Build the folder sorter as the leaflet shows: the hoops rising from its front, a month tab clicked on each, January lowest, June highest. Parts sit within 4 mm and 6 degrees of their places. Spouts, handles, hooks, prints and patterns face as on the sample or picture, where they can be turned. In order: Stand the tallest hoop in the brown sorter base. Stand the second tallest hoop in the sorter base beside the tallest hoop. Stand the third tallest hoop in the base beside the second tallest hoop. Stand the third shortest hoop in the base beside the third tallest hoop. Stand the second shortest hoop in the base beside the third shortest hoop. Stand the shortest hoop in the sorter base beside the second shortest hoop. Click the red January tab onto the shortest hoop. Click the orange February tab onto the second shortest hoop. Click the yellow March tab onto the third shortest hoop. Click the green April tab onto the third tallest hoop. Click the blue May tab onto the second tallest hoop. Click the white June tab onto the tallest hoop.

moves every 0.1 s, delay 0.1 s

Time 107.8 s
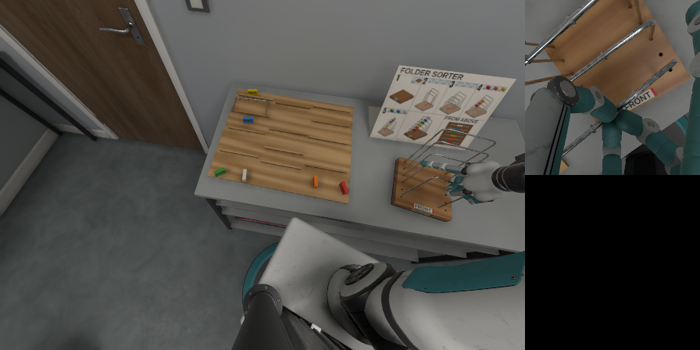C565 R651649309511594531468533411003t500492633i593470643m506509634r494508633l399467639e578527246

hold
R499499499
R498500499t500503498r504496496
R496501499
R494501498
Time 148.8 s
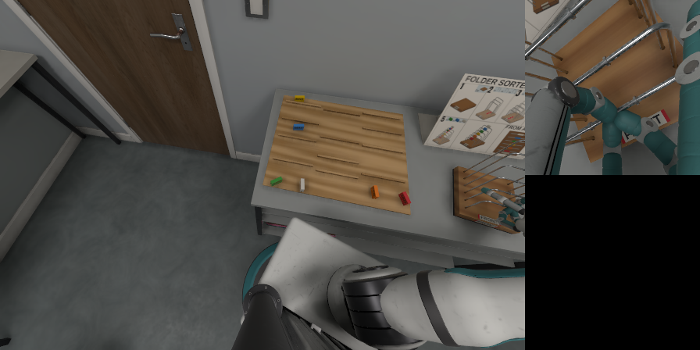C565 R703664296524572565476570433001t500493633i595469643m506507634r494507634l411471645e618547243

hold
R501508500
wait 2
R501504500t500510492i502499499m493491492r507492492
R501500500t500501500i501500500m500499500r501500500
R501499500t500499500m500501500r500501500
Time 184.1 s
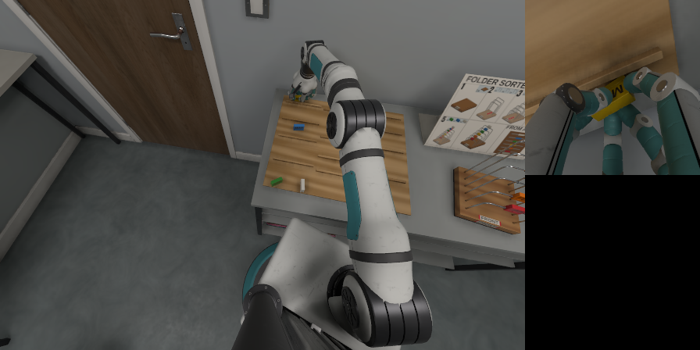C565 R548679432500597523500477597010t500486647i529491650m507510649r493510649l473492650e554591319

R500496499
R500492499
R501482499
R501474498
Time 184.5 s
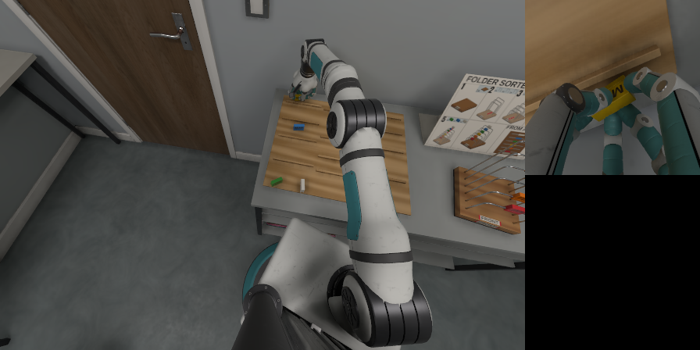C565 R548676431500597522500478597010t500486647i529491650m507511649r493510649l473492650e554589318

R501475498
R500482498
R500490499
hold
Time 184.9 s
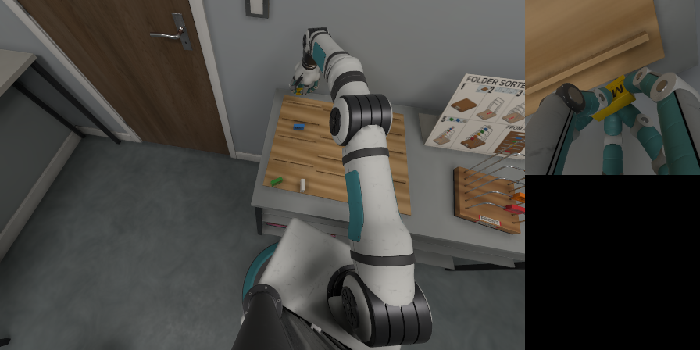C565 R548669432500597523500477597010t500486647i529491650m507511649r493510649l473492650e554586317

hold
B500499500
B501492500
B503478500
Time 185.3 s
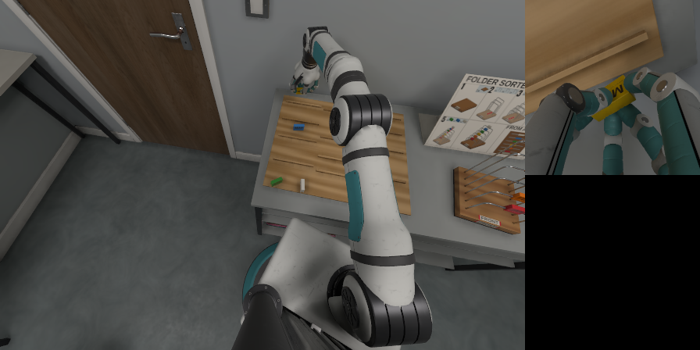C565 R548669431501597522500478597010t500486647i529491651m507511649r493510649l473492650e555586317

B505463500
R504497497 B506451499
B506445499
B507443500
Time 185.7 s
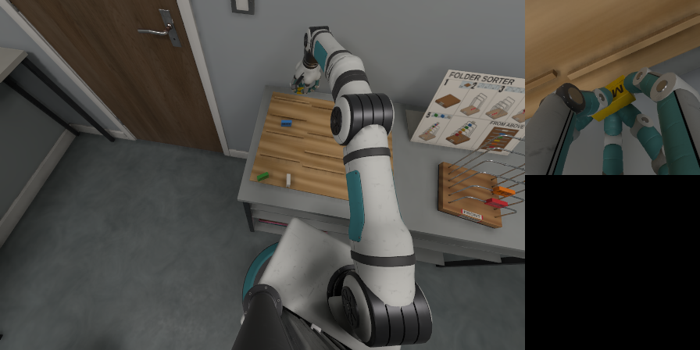C565 R548668431500597523500477597010t500486647i529491651m507511649r493510649l473492650e555585317

B506447500
B505456499
B504468499
B503483500
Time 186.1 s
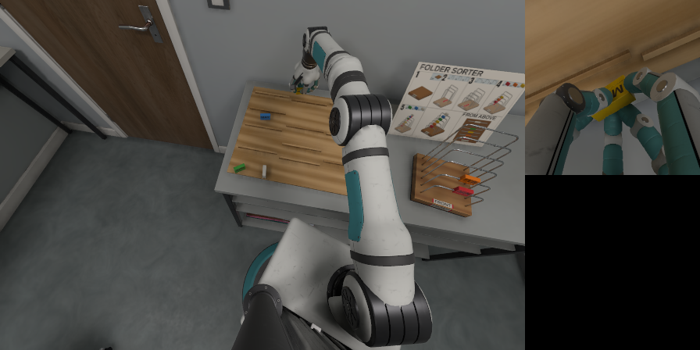C565 R547669432500597523500477597010t500486647i529491651m507511649r493510649l473492650e553586318

hold
hold
hold
hold
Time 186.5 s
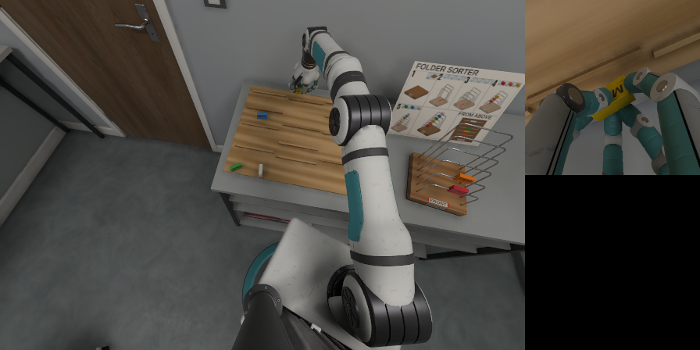C565 R547669431501597522500478597010t500486647i529491651m507511649r493510649l473492650e555586317

hold
hold
hold
hold
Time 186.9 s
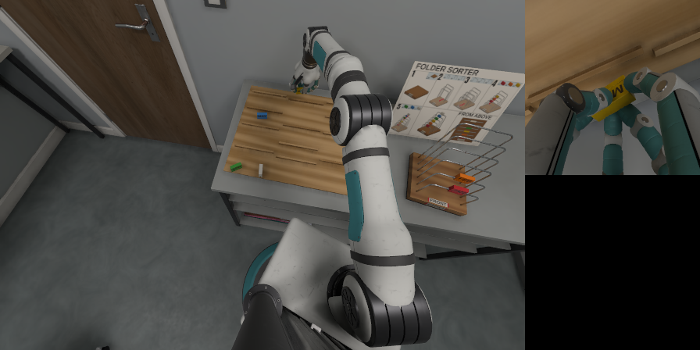C565 R548669432500597523500477597010t500486647i529491651m507511649r493510649l473492650e554586317

R504496494499500500500
R510493487498500500500
R519489478496500500500
R526485469495500500500
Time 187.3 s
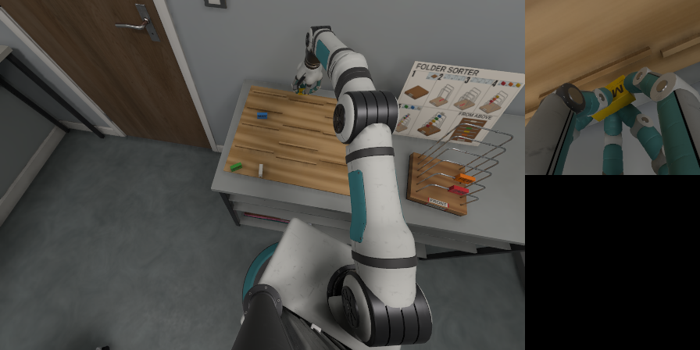C565 R552666427500598519500481598010t500486647i529491651m507511649r493510649l473492650e557579315

R533481460494500500500
R538479455493500500500
R540479453494500501500
R540479453495501501500
